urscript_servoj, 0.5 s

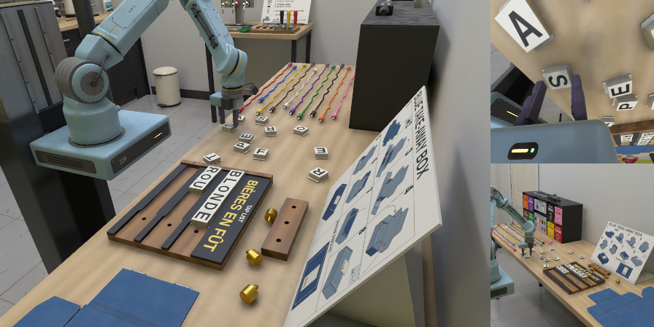R joints -70 51 -55 122 52 52 59, 426 217 30, 0 1 -100, 98 -19 0, 42. Torso joints 512. Base. Camera 868 -736 473, -34 80 -49, 93 38 -4
servoj([-1.2267, 0.8847, -0.9543, 2.1363, 0.9026, 0.9033, 1.0271])
rq_move(107)
set_torso([0.512])
set_base([0.000, 0.000, 0.0000])

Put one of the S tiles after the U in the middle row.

servoj([-1.2218, 0.9068, -0.9482, 2.1367, 0.9363, 0.9020, 1.0025])
set_base([0.000, 0.000, 0.0001])
